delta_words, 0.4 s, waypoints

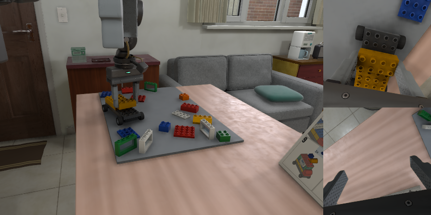R -47 22 302, 0 100 0, 2 0 100, 110. L -114 281 728, 0 100 0, -83 0 -56, 62. Base. Camera 1184, 1 38 92, 100 -2 0

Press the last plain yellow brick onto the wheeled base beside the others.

R right 0 L left 1 down 12 away 2 tipaway 0 close 11 B500500500
